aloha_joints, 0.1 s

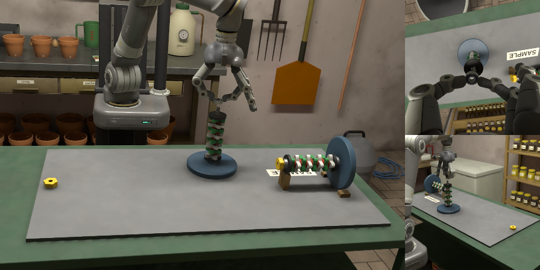R joints -25 19 6 73 -36 107 -82, 548 273 245, 0 -1 -100, 19 98 -1, 21, tips 0 -25 158, 30 100 174, 0 20 160, -30 102 173. Torso joints 620. Base. Camera 1807 -28 713, -89 19 -41, 16 98 9
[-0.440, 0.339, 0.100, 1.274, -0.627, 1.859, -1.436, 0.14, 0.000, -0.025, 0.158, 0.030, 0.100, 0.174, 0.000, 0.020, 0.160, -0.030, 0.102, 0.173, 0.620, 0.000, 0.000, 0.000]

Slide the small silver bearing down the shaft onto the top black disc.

[-0.442, 0.340, 0.103, 1.283, -0.614, 1.839, -1.423, 0.04, 0.000, -0.021, 0.157, 0.030, 0.100, 0.174, 0.000, 0.015, 0.158, -0.030, 0.102, 0.173, 0.620, 0.000, 0.000, 0.000]
